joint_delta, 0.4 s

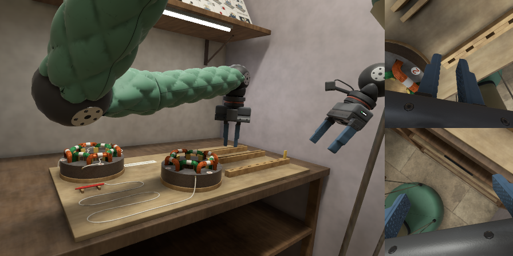R joints -23 23 -3 141 41 -86 -35, 414 -194 995, 27 47 -84, 86 -51 0, 110. L joints 42 23 -68 105 47 -100 30, 627 -36 953, -1 0 -100, -63 -78 0, 22. Torso joints 930. Base. Camera -12 406 1115, 89 -42 -15, -42 -91 6

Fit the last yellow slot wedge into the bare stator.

L536410457425499511399500 B500500500
